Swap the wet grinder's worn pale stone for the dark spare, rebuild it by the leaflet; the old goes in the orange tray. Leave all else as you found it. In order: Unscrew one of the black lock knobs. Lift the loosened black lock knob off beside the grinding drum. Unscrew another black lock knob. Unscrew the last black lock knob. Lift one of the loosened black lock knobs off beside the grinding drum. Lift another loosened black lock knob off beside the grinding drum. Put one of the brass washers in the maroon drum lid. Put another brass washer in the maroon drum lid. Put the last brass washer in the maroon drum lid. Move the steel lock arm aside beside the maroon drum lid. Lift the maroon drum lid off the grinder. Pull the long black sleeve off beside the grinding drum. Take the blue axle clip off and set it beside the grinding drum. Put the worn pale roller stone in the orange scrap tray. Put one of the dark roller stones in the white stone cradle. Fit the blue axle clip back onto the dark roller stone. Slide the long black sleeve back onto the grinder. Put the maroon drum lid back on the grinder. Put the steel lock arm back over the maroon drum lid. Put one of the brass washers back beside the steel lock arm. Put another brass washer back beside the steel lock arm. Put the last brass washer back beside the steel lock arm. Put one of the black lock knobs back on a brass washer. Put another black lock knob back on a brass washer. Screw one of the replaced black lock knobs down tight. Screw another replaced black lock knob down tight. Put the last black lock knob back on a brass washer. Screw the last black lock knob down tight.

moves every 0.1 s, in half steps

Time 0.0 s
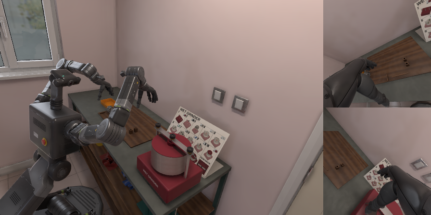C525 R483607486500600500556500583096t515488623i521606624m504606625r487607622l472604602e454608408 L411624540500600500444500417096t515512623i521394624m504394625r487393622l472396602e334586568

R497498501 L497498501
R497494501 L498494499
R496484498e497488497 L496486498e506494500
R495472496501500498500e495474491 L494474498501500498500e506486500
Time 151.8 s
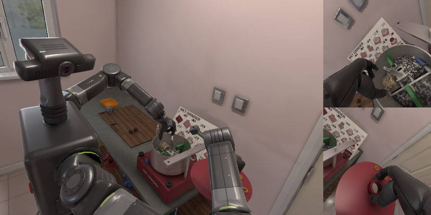C525 R562617368500600500579500562041t515517624i524573625m506574625r490543556l478542551e529579276 L516639455491599511421500439050t515495626i521406627m504454598r490460566l478461559e438567479

Lt500518498i502490499m504448528
Lt500509498i503494498m500467507
Lm500482500
hold
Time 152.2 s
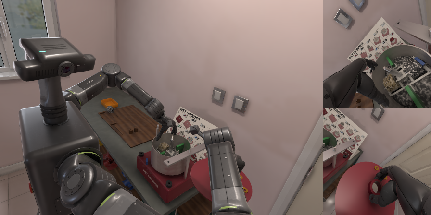C525 R562617368500600500579500562041t515517624i524573625m506574625r490543556l478542551e529579276 L516639455491599511421500439096t515512623i524395624m507400625r490460566l478461559e438567479

hold
L497504501t500495502i500510502m500509500
L496512500t500489502i500516502m500512500
L496516500501500498500t500489501m500511500
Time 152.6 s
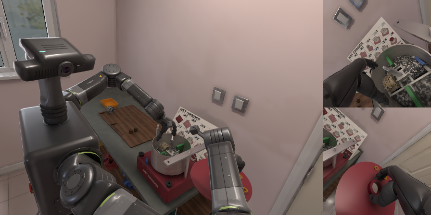C525 R562617368500600500579500562041t515517624i524573625m506574625r490543556l478542551e529579276 L516639455491599511421500439096t515510624i524399625m506399626r490460566l478461559e438568479

L498514499t500488501i500503500
L498514499t500492500i500502500m500505500
L496514500
L496514500t500503499i500499500m500501500
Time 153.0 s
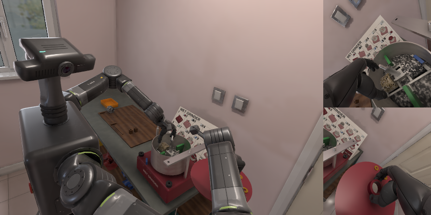C525 R562617368500600500579500562041t515517624i524573625m506574625r490543556l478542551e529579276 L516643455492599511421500439073t515496626i524408626m506408625r490460566l478461559e439570480

L497518501t500497501i500505500m500506500r500500499
L497528501t500500499i500500499m500501500r500500501
L497538501t500494500i500501500m500504500r500500499e512516496
L497542501t501481498i499507500m500509498r500500498l501500498
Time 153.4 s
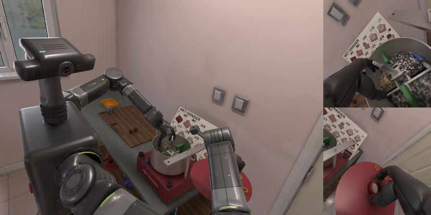C525 R562617368500600500579500562041t515517624i524573625m506574625r490543556l478542551e529579276 L516649455492599511421500439069t515495625i524411626m506412626r490460566l478461559e441573480

L496540498t500501500i500499500m500499500r500500501l501500501
L496536498t500506499i500499499m500496500r500500501
L497528501
L497514501
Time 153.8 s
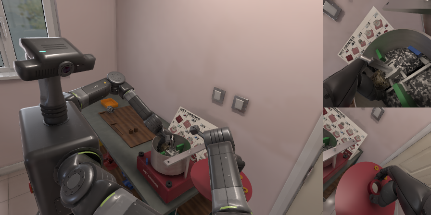C525 R562617368500600500579500562041t515517624i524573625m506574625r490543556l478542551e529579276 L516658455492599511421500439069t515495624i524411625m506411625r490460566l479461560e442578479

L497502501i500499500
hold
Lt500496500i500505500m500503500
Lt500494500i500507500m500505500
Lt500494500m500505500
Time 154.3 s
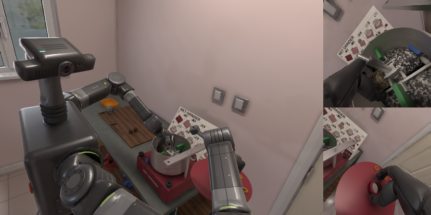C525 R562617368500600500579500562041t515517624i524573625m506574625r490543556l478542551e529579276 L516659455492599511421500439065t515494624i524414625m506413625r490460566l479461560e443579479

Lt500494500i500506500m500505500
Lt500495500i500506500m500505500
Lt500495500m500505500
Lt500501500i500500501m500505500
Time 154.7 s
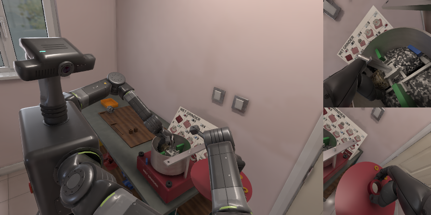C525 R562617368500600500579500562041t515517624i524573625m506574625r490543556l478542551e529579276 L516659455492599511421500439057t515490624i524418625m506418625r490460566l479461560e443579479

Lt500492500i500503500m500503500l500500499
Lt501478497i499510499m500509498r500500497l500500497
Lt502465493i498517497m500514496
Lt503463491i498518497m500517495r500500497
Lt503463491i498520497m499518495r500500497l501500498
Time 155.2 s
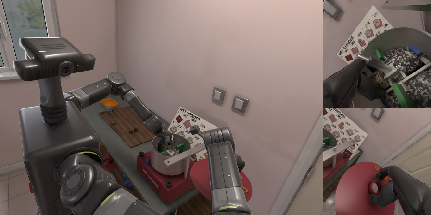C525 R562617368500600500579500562041t515517624i524573625m506574625r490543556l478542551e529579276 L516659455492599511421500439053t515488624i523419625m506419625r490460563l479461557e443579479

Ll501499498
Lr500500497l501499498
Lr500500497l500500498
L497496501
L496488500r500499497l500500498
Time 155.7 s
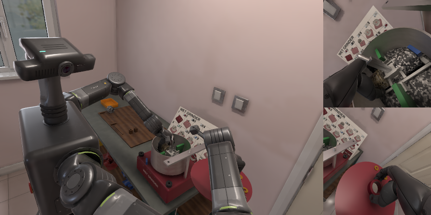C525 R562617368500600500579500562041t515517624i524573625m506574625r490543556l478542551e529579276 L516659455492599511421500439053t515488624i523419625m506419625r490460559l479460554e443579479

L496478500
L497468501
L498460499r500499498l500499498
L498440499e491462496
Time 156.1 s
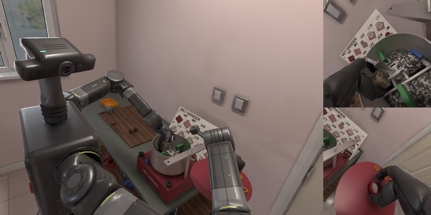C525 R562617368500600500579500562041t515517624i524573625m506574625r490543556l478542551e529579276 L516652455492599511421500439053t515488624i523419625m506419625r490459557l478459552e441576480

L498420499e487452495
L496404500t502463490r499498499l500499499e483450495
L496398500e481450494
L497396501e480450492
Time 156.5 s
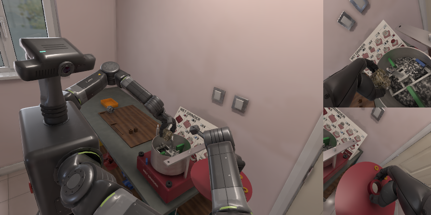C525 R562617368500600500579500562041t515517624i524573625m506574625r490543556l478542551e529579276 L516635455492599511421501439053t515487624i523419625m506419625r490457556l478458551e437565479

L497398501e482454491
L496412500e487462490
L496434500e490472492
L497464501e496486494
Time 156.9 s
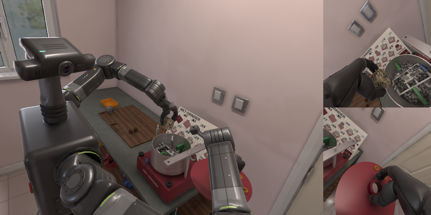C525 R562617368500600500579500562041t515517624i524573625m506574625r490543556l478542551e529578276 L516615455492599511421501439053t515487624i523419625m506419625r490457555l478458550e433557477

L497486501
hold
hold
B499502498
B498509494
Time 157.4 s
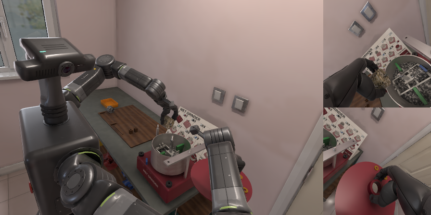C525 R562617368500600500579500562041t515517624i524573625m506574625r490543556l478542551e528579276 L516615455492599511421500439053t515487624i523419625m506419625r490457555l478458550e433556477

B496518488
B494527482
B492536476
B491545470
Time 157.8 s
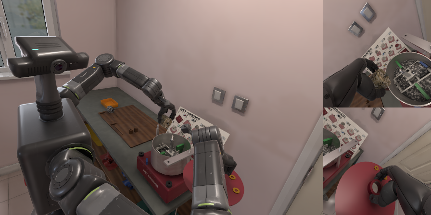C525 R555617368500600500581500558041t515517624i524573625m506574625r490543556l478542551e515578278 L513615457492599511418500442053t515487624i523419625m506419625r490457555l478458550e429556485

B490552465
B489557461
L498496499 B488561459
B487565456
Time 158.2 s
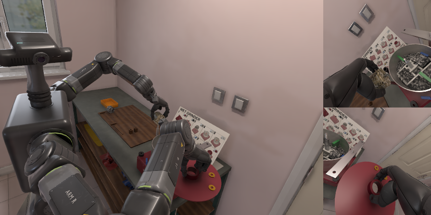C525 R536617371500600500587500549041t515517624i524573625m506574625r490543556l478542551e485578286 L504615464494599512413500451053t515487624i523419625m506419625r490457555l478458550e425556501

B487566455
B488565456
B487565456
B488563458
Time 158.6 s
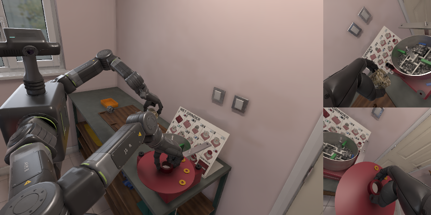C525 R511617377500600500594500535041t515517624i524573625m506574625r490543556l478542551e451579299 L494615473496599513406500466053t515487624i523419625m506419625r490457555l478458550e422556519

B489558461
B490552465
B490546469
B492537475
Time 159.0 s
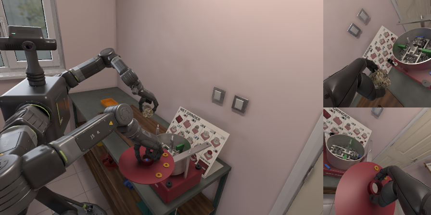C525 R495617383500600500597500525041t515517624i524573625m506574625r490543556l478542551e426579313 L488615481497599513403500475053t515487624i523419625m506419625r490457555l478458550e421556535

B494529480
B496520486
B497511493
hold
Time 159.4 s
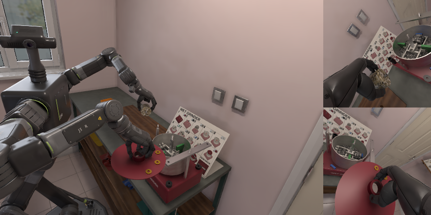C525 R487617388500600499598500520041t515517624i524573625m506574625r490543556l478542551e416579319 L485615486498599513402500480053t515487624i523419625m506419625r490457555l478458550e421556542

Lt501463490i499520496
hold
hold
hold
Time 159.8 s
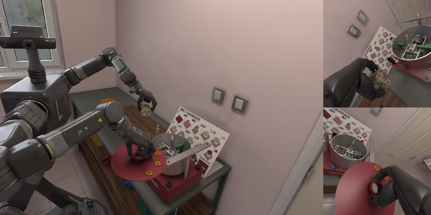C525 R487617386500600500598500520041t515517624i524573625m506574625r490543556l478542551e416579319 L485615484498599513402500480053t514487624i524420625m506419625r490457555l478458550e421556542

hold
L486498529500498500500
L475502555501494498500
L467504580501490498500
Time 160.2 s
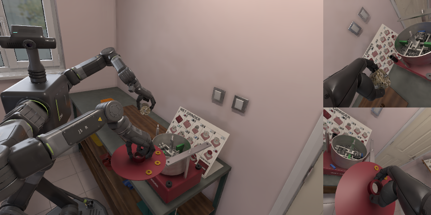C525 R487617387500600500598500520041t515517624i524573625m506574625r490543556l478542551e416579319 L483616491498599514402501478053t513487624i524420625m506419625r490457555l478458550e418557547

L461506594501488498500e447508565
L458508604500488500500e438510567
R497496501 L458506604500488500500t504463491m500518496e434516566
L459506600503488499500e433524563
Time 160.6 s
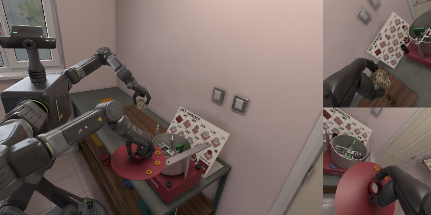C525 R487617387500600500598500520041t515517624i524573625m506574625r490543556l478542551e416579319 L474618512498599513405502469053t513487624i524420625m506419625r490457555l478458550e404560562

L458508597503488499500e429524557
L456508601503488499500e421528556
L455506598503488499500e421534550
L453506598500488500500e417536544
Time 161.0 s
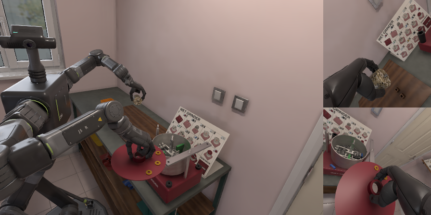C525 R487617387500600500598500520041t515517624i524573625m506574625r490543556l478542551e416579319 L465621534498599515408503461053t514488624i524420625m506419625r490457555l478458550e387567574

L454506596500488500500e418538538
L453506598503488499500e415542532
L452508597503488499500e416548526
L450508596503488499500e414552521
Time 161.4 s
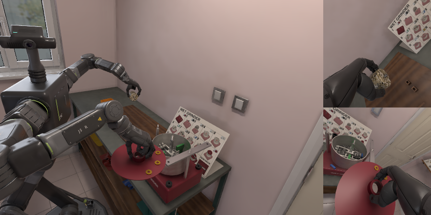C525 R487617387500600500598500520041t515517624i524573625m506574625r490543556l478542551e416579319 L455623556497599515412504453053t514488624i524420625m506419625r490457555l478458550e369577581

L450508596503488499500e417552513
L451506594501488498500t505463490e422550505
L449506594501488498500
L448508591503488499500
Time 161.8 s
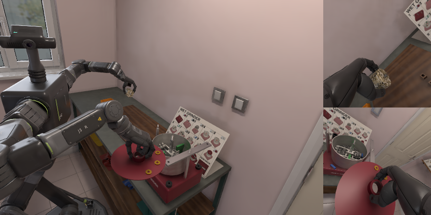C525 R487617387500600500598500520041t515517624i524573625m506574625r490543556l478542551e416579319 L444625577497599515417506445053t516488624i524420625m506420625r490457555l478458550e351588583

L447508593503488499500
L446508590503488499500
L444506589503488499500
L442506589502488501500e455546484
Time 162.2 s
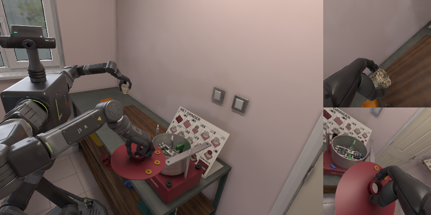C525 R487617387500600500598500520041t515517624i524573625m506574625r490543556l478542551e416579319 L432628597496599516422507438053t516488624i524420625m506420625r490457555l478458550e337598580

L440506588501488498500e462542482
L441508586501488498500e462532482
L438508587503486499500e466524484
L439506585503486499500e474524485
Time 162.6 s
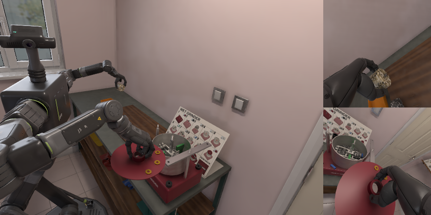C525 R487617387500600500598500520041t515517624i524573625m506574625r490543556l478542551e416579319 L420630615496599516427508432053t516488624i524420625m506420625r490457555l478458550e329606576

L440506583503488499500t502463490e479520487
L438506583503488499500e481516488
L435508584503488499500e485516489
L436506582503488499500
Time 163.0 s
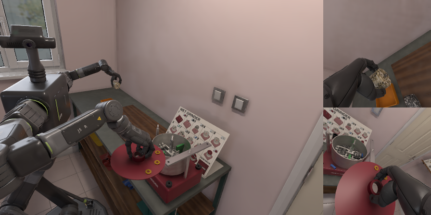C525 R487617387500600500598500520041t515517624i524573625m506574625r490543556l478542551e416579319 L406633634495599516434509425053t516488624i524420625m506420625r490457555l478458550e325610574

L434506581503488499500
L432506580503488499500
L435508579503488499500e504500502
L438516576503486499500e509502504
